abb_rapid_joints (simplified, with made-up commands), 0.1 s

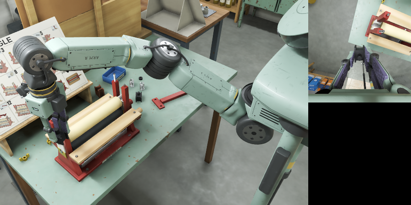R joints -20 120 -88 54 -66 108 61, 604 464 323, 0 1 -100, 30 -95 -1, 27. Torso joints 618. Base. Camera 44 703 928, 48 -56 -67, -76 -65 0
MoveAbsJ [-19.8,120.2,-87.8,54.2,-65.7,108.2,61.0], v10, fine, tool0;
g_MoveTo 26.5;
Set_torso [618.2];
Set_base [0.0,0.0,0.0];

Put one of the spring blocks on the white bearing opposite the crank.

MoveAbsJ [-18.7,120.2,-89.2,50.2,-66.9,108.9,61.4], v200, fine, tool0;
g_MoveTo 0.0;
